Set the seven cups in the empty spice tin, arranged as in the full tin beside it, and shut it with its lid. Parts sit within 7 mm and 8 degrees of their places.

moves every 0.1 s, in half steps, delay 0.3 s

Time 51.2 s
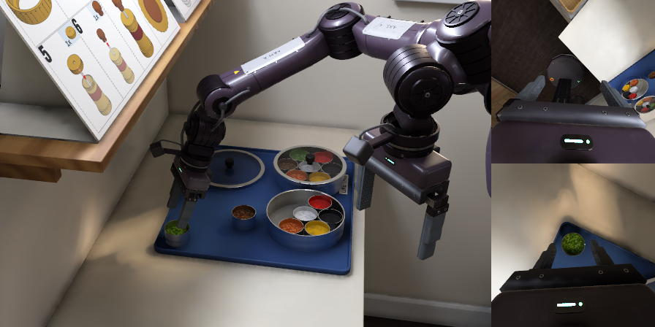C532 R463709525468594488464500593068e551609547 L550630415500600500448500585110e620532380

hold
R506496500
hold
hold
hold
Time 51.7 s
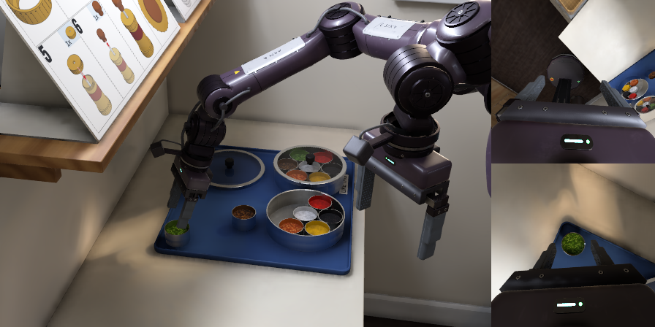C532 R463709525468594488464500593068e551609548 L550630415500600500448500585110e620532381

R502514499
R501530497
R502534499
R503528501501500502460
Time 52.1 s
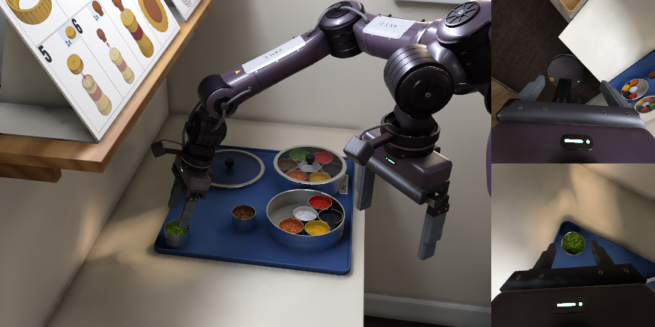C532 R463709525468594488464500593068e551609548 L550630415500600500448500585110e620532381

R504516499501500502460
R504506499500500500460
hold
hold
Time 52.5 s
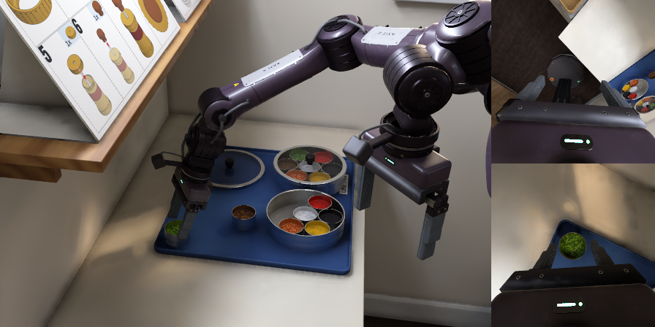C532 R463717525468594488464500593068e551616546 L550630415500600500448500585110e620532381

R504496501500500500460
R504496501500500500490
R503496501501500502490
R502496499501500502490
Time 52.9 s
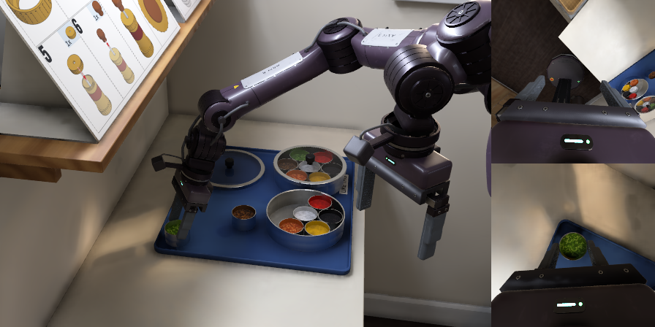C532 R463717525468594488464500593055e551616546 L550630415500600500448500585110e620532381

R504496499
hold
hold
hold
hold
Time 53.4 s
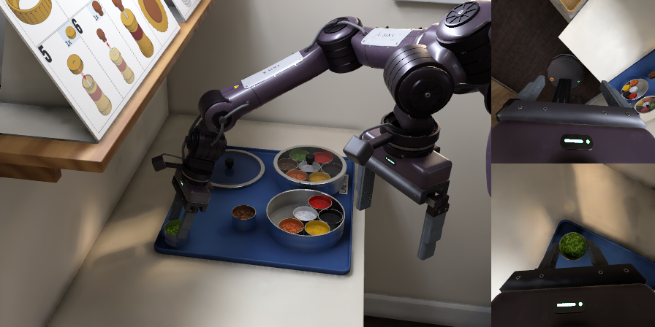C532 R463717524468594488464500593055e551616546 L550630415500600500448500585110e620532381

R506472500500502500500
R510446503500504500500
R525436510500512500500
R544442516500524500500
R563456522500534500500e506382500
R578472527500542500500
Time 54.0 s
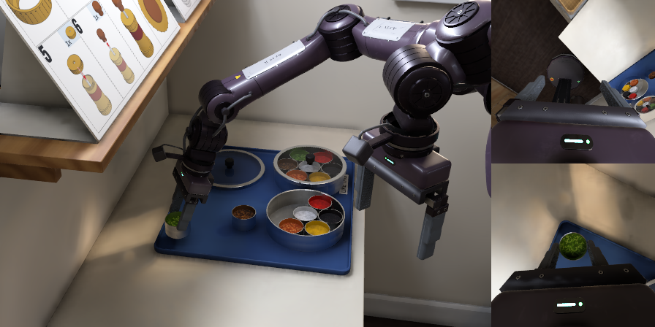C532 R465708526467594490469499595055e552605548 L550630415500600500448500585110e620532380

R588484532500548500500
R596492535500552500500
R597496537500554500500
R598496537500554500500
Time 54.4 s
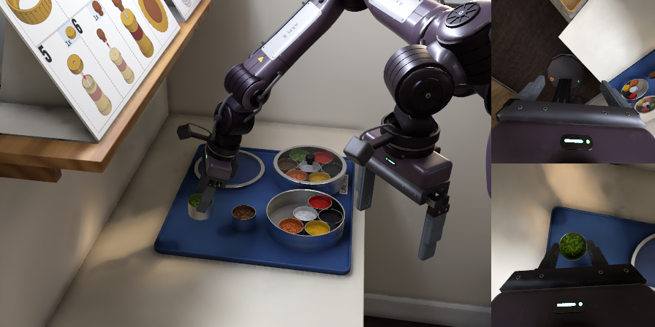C532 R481702531466594501499499600055e554580547 L550630415500600500448500585110e620533381

R598494537500554500500
R598494537500554500500
R596494535500552500500
R593496534500550500500
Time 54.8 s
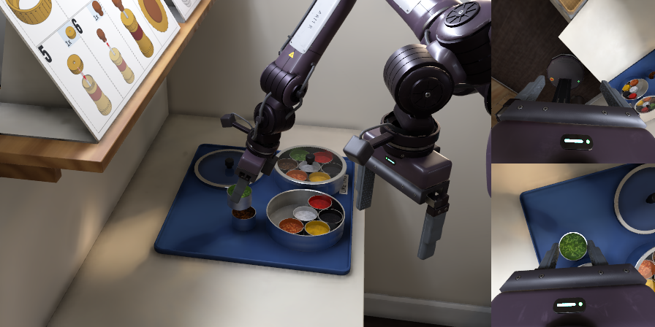C532 R503701540468594514540500591055e559569546 L550630415500600500448500585110e620533381

R583500529500544500500
R568504524500538500500
R549508516500526500500
R533512509502516499500
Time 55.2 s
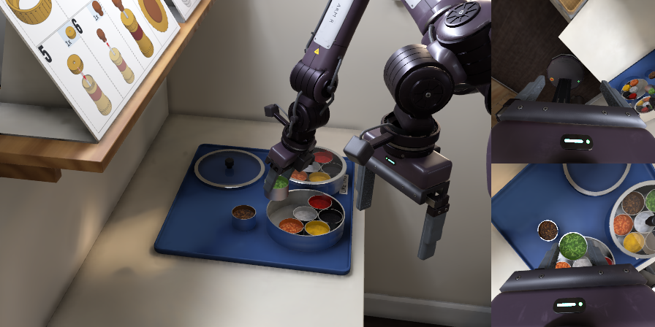C532 R523700547476594525572500570055e563564545 L550630415500600500448500585110e620533381

R518510504501508497500
hold
R502498499500500500500
hold
